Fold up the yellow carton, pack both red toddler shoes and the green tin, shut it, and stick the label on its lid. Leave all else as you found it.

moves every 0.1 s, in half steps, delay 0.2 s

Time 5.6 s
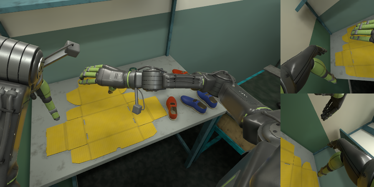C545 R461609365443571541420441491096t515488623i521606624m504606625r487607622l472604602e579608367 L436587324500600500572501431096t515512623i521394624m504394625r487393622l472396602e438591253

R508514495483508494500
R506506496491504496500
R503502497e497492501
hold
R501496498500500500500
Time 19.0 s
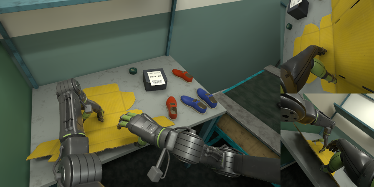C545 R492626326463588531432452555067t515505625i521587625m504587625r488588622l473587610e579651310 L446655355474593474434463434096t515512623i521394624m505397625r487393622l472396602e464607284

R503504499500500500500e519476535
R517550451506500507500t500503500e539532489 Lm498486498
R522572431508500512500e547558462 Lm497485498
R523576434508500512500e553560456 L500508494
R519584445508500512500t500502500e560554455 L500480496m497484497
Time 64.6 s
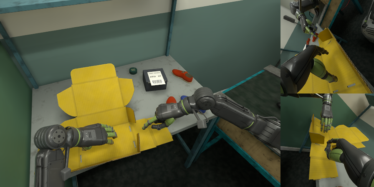C545 R522647345479598496402479508000t533578595i529610621m506540564r490538559l478537555e624636331 L461647328492594533404502471096t518510623i523405627m504394625r487393622l472396602e451637242

R414472479502500477500 L469474509493480497500t499501500
R401484474503498480500 L471488508493480497500
R402490471503498480500 L474494507494480498500
R412494472503500480500 L474494505494478498500
R429510479503500486500 L469494509491472496500
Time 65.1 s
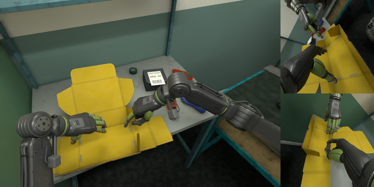C545 R502637342499600497400500507000t533578595i529610621m506540564r490538559l478537555e596624341 L452638330490596525411502455096t515513623i521395624m504394625r487393622l472396602e447630248

R448532484504500491500 L461496513488468498500
R473556492 L457496516486466497500
R488572498500500500500 L456496515487464495500
R498582499 L456496515489464496500
R501578498 L456496515489464496500
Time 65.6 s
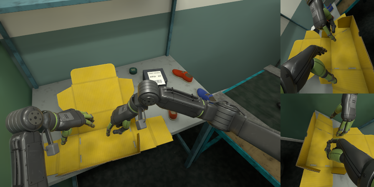C545 R487646338511599499401511507000t533578595i529610621m506540564r490538559l478537555e576619337 L441638333488599512427499431096t515512623i521394624m504394625r487393622l472396602e446626251

R503558499 L454496512489464496500
R503538499 L456496513489466496500
R503526499 L463496512490470498500
R504520501 L471498508492476499500
R506516500 L474498507493480497500
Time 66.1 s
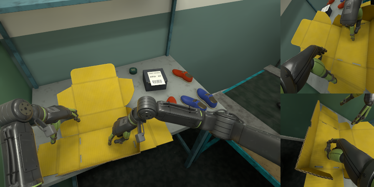C545 R486662338510599499401510507000t533578595i529610621m506540564r490538559l478537555e578628333 L429638337492600497454494412096t515512623i521394624m504394625r487393622l472396602e445620256

R504514500i499499500 L472500511493480497500
L468502517493474497500
Ri499497501 L464508520494468498500
L467516526496466500500
L473520530497468501500
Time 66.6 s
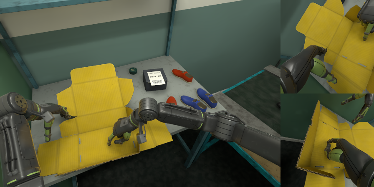C545 R486663338507600499400507507000t533578595i529612620m506540564r490538559l478537555e579629333 L420638340497599488475487404096t515512623i521394624m504394625r487393622l472396602e445614261

Ri499496502 L486510520500480500500
L498502506
hold
Ri499495502
hold
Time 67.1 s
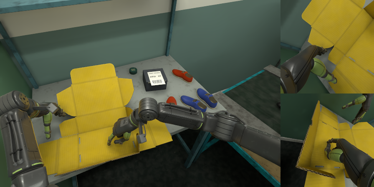C545 R486663338507600499400507506000t533578595i529612621m506540564r490538559l478537555e579629333 L415642345500599486493486401096t515512623i521394624m504394625r487393622l472396602e447611265

Ri499494502e489508489
Re485520479
Ri498494502e483520476
Ri498493502
hold
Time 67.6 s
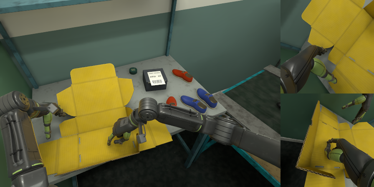C545 R486663338507600499400507507000t533578595i529611621m506540564r490538559l478537555e578632331 L415642345499599486493486401096t515512623i521394624m504394625r487393622l472396602e447611265

Ri499493503
hold
hold
Ri499492503 L489514502
L478530500
L489534489
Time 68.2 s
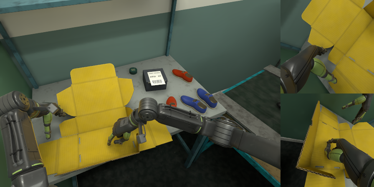C545 R486663338507600499400507507000t533578595i529611621m506540564r490538559l478537555e578633329 L415642345499599486493486401096t515512623i521394624m504394625r487393622l472396602e447611265

L508526475
L520508460
L529490453
L539486455
L547486462i503506502
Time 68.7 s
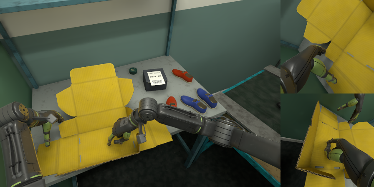C545 R486663338507600499400507506000t533578595i529610622m506540564r490538559l478537555e578633329 L415648339499599487494487401096t515512623i519390622m504394625r487393622l472396602e446617260

Ri499494501 L556486477i503505502
L559486493498502499500i503504502
L557492507503504499500i503503502
Ri500497501 L553498514507502498500i504501501
Ri500498501 L532506512510490495500
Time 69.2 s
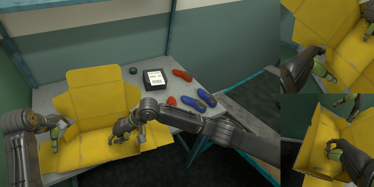C545 R486663338507600499400507507000t533578595i528606622m506540564r490538559l478537555e578633329 L427644332499599487494487401096t515512623i520397625m504394625r487393622l472396602e445624251

L509510510514478492500i503498499
Ri500498501 L499510508515472489500
L497510507515470489500i502496499
Ri500499501 L498510506514472491500
Ri500498501 L498510506514472491500i501494498
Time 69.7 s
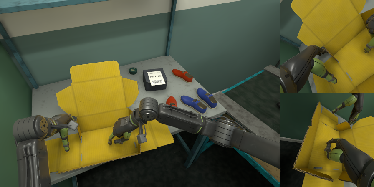C545 R486663338507600499400507507000t533578595i528607622m506540564r490538559l478537555e578633329 L432646336507600500510499401096t515512623i522399626m504394625r487393622l472396602e448631248

Ri500499501 L497510507517470489500i500495498e522532487
L497512507517470489500e524534488
Ri501499500 L498512506514472491500i499497499e524530488
Ri501499500 L498510506514472491500
L498510506514472491500
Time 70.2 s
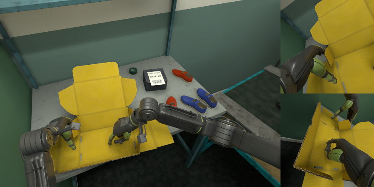C545 R486663338507600499400507507000t533578595i528609622m506540564r490538559l478537555e578633329 L431650338515597518538511408096t515512623i523394624m504394625r487393622l472396602e453639244

L498512506514470491500i499501500
Ri500499501 L500512506516470491500
L500512506514474491500
R504512500501500492500i500498501 L500506504508484495500
L502500501503494499500i500501501
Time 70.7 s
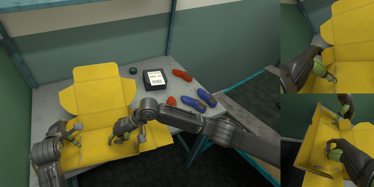C545 R486663338507600499400507507000t533578595i529610621m506540564r490538559l478537555e578633329 L431653341517592536563518424096t515512623i521394624m504394625r487393622l472396602e460647241

Li500501501
hold
Ri499497501
hold
hold
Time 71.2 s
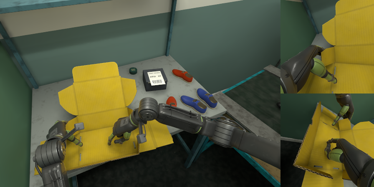C545 R486663338507600499400507507000t533578595i529611621m506540564r490538559l478537555e578633329 L431653341516591539567519428096t515512623i521394624m504394625r487393622l472396602e463649241

L500504504501508492500
Ri499496501 L498508510503516480500i500499500
L496508511506520472500
Ri499496502 L496506511507522471500
Ri499495502 L499504508506518474500
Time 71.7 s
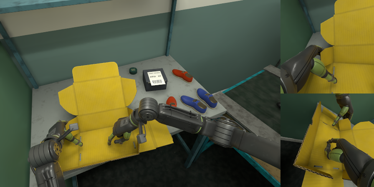C545 R486663338507600499400507507000t533578595i529611621m506540564r490538559l478537555e578633329 L431655343529588538562514423096t515512623i521395624m504394625r487393622l472396602e462647242

L500502506505514481500
L500504506504512484500
L500504506504512484500
L510502508504514484500
L522504511504514484500
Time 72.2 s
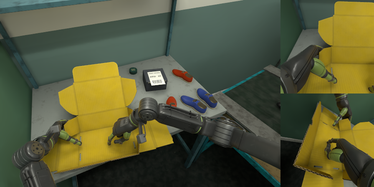C545 R486663338507600499400507507000t533578595i529610621m506540564r490538559l478537555e578633329 L431656345552578536551505414096t515512623i521394624m504394625r487393622l472396602e458643246

Ri499495502 L528502504509514487500
L528502494518514492500
L522500481525512497500
L517498472530510499500
Ri499496502 L513504477529506503500i502504502
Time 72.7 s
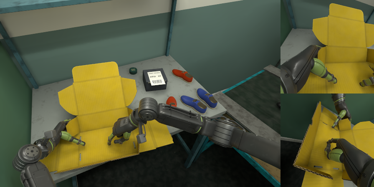C545 R486663338507600499400507507000t533578595i529610621m506540564r490538559l478537555e578633329 L436657345565567536541510409096t515512623i520392623m504394625r487393622l472396602e459643249

L510508491523504507500i502505502
Ri499497502 L507512498517502506500i502506503
R506512500 L508514501511502504500i502506502
R503482499501502492500i499498501 L511514500505502504500i502505502
R499440497501504492500 Lt494500500
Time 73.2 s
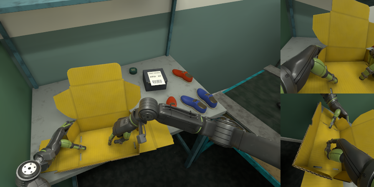C545 R486663338507600499400507507000t533578595i529609622m506540564r490538559l478537555e578633329 L437657342564560548537531412096t519513623i521393624m504394625r487393622l472396602e464649244

R495404496500504496500i500500499 Lt491500500
R497396492499504497500i501502498 Lt489499500
R510408495502504501500i501503498 Lt487499500
R527426502502502505500 Lt486499500i500503501
R554458510502500511500 L506510500t485499499i499503501
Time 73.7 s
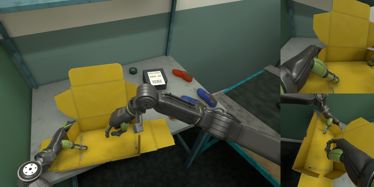C545 R485644337510600499401510510000t533578595i528608622m506540564r490538559l478537555e573625332 L437658342564559549537532413096t522513623i522395624m504394625r487393622l472396602e465649244

R580484516504500517500 Lt485499499
R597502516507500520500e614538516 Lt483499499
R600508517507498522500 Lt482498499
R596512518507498522500 Lt482498499
R587512514505498521500 Lt481498499
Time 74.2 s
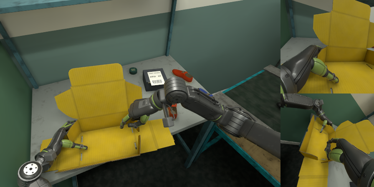C545 R504637340495600505401495511000t533578595i529610621m506540564r490538559l478537555e589628337 L438658342564559549537531413096t521513623i521395624m504394625r487393622l472396602e465649244

R576514510506498524500
R567516504509496527500
R553514501510496525500 Lt481498499i501502501
R537510499507498522500 Lt479497498
R527510497505498519500 Lt479497498
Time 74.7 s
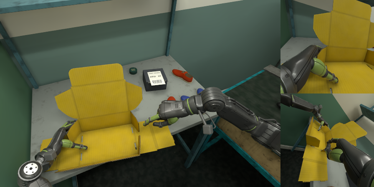C545 R524640343473595512404472506000t533578595i529610621m506540564r490538559l478537555e622637330 L438657342564559548537531413096t519513623i521395624m504394625r487393622l472396602e465649244

R527512497506498517500 Lt478497498
R531514497508496523500 Lt478497497
R537518497510496530500 Li501501500
R529514498507498522500
R511504500 Lt478497497
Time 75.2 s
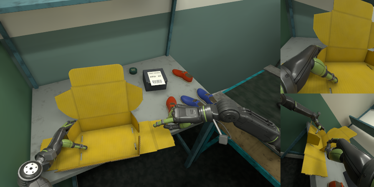C545 R532643342453587517412452500000t533578595i529610621m506540564r490538559l478537555e640640318 L438657342565559548538531413096t518512623i521395624m504394625r487393622l472396602e465649244

Lt478497497
R497500501500500500500 Lt477497496i502498500
hold
Li501497499
Li501498499
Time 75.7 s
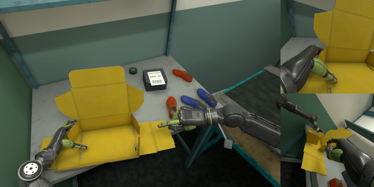C545 R535644342447583518416446498000t533578595i529610621m506540564r490538559l478537555e648639313 L438657342565559548538530413096t516512623i521396625m504394625r487393622l472396602e465649244

Lt479498497
R496500500 Lt480498497
R494498500
Lt481499497
Li500501501
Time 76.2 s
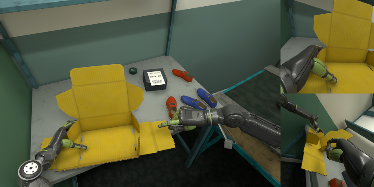C545 R535644342447583518416446498000t533578595i529610621m506540564r490538559l478537555e648639313 L438657342565559548537530412096t516512623i522393624m504394625r487393622l472396602e465649244

hold
hold
Rt500499500
Rt499490511i498500501m500499507r500499501 Li500503500
Rt496465527i496498502m499503530r500497518l501497508 Li499503500
Rt490437531i494496503m499527554r498513549l501500532 Li499503500
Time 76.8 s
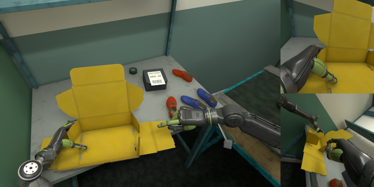C545 R534644342447583518416446498000t533578595i529610621m506540564r490538559l478537555e648639313 L438657342565559548537530412096t516512623i522393624m504394625r487393622l472396602e465649244

Rt486424518i494496502m499560552r497552560l497527551 Li500502501
Rt486442503r497567543l492564540 Li500504502
Rt490466496m499537509l493562518 Lt480499497i500506502
Rm499519500l497542497 Li500508502
Rr500512498l500515494 Li500509502
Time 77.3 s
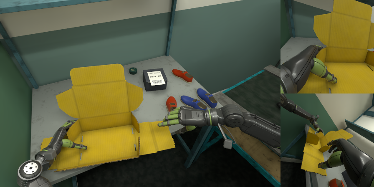C545 R534644342447583518416446498080t520502626i521606624m505587625r487578622l474561607e648639313 L438657342565559548537530412096t516512623i521395624m504394625r487393622l472396602e465649244

Rr500507499l501507496 Lt481499497i500510503
Rm500502500 Li500509503
Li500509502
Lt480498497i500506501
Lt480498497i500503500
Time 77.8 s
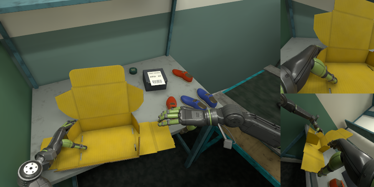C545 R534644342447583518416446498096t515488623i521606624m504606625r487607622l473601604e648639313 L438657342564559549538531413096t516513623i521401626m504394625r487393622l472396602e465649244

hold
Lt480498497i500502501
hold
Li501502500
Li501501500
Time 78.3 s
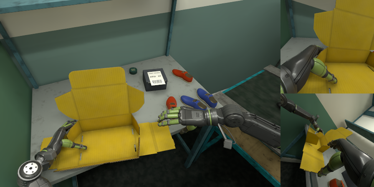C545 R534644342447583518416446498096t515488623i521606624m504606626r487607622l473602603e648639313 L438657342564559548537531413096t516512623i520403626m504394625r487393622l472396602e465649244

Li501500499
Lt481498497i501497499
Li501495498
Li501494498
Lt482498498i501493498
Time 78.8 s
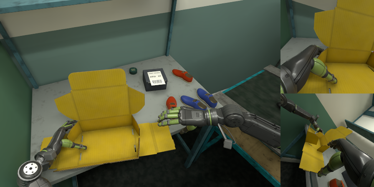C545 R534644342447583518416446498096t515488623i521606624m504606626r487607622l473602603e648639313 L438657342564559549538531413096t516513623i521403627m504394625r487393622l472396602e465649244

Li501493498
Lt483499498i500493498
Li500496498
Lt483499498
Lt484499498
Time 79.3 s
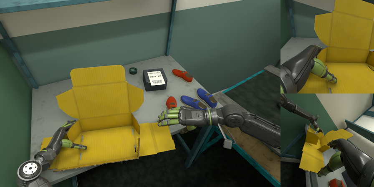C545 R534644342447583518416446498096t515488623i521606624m504606626r487607622l473602603e648639313 L438657342564560548537531412096t516512623i522394624m504394625r487393622l472396602e465649244

hold
Lt484499498
Lt482499498
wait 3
Lt482499497
Lt482499497
Li500497499
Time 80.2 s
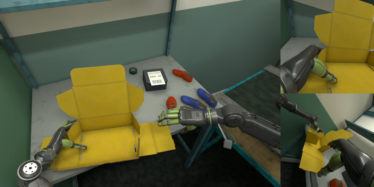C545 R534644342447583518416446498096t515488623i521606624m504606626r487607622l473602603e648639313 L438657342564560548537531412096t516512623i521395624m504394625r487393622l472396602e465649244

Lt481499497
Lt480499497
Lt479499497
Lt480499497
Li501501500
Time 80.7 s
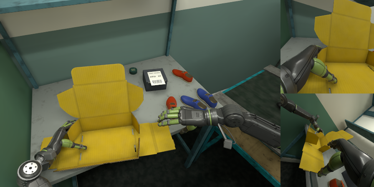C545 R534644342447583518416446498096t515488623i521606624m504606626r487607622l473602603e648639313 L438657342564560548537531412096t516512623i521392623m504394625r487393622l472396602e465649244

Lt482499497i501502501
Lt483500497
Lt482499497
Lt481499497i500503501
hold
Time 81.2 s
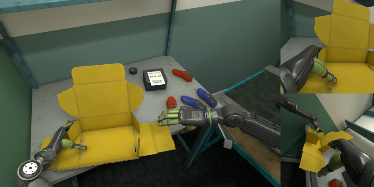C545 R534644342447583518416446498096t515488623i521606624m504606626r487607622l473602603e648639313 L438657342564560548537530412096t516512623i521392623m504394625r487393622l472396602e464649244

Lt480499497i500503501
hold
hold
Li500502501
Lt481499497
Li500503501
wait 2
Lt480498497
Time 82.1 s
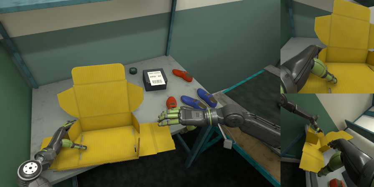C545 R534644342447583518416446498096t515488623i521606624m504606626r487607622l473602603e648639313 L438657342564560548537531412096t515513623i521393624m504394625r487393622l472396602e465649244

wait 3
Li500503501
Li500504501
hold
Li500505501
Li500505501
hold
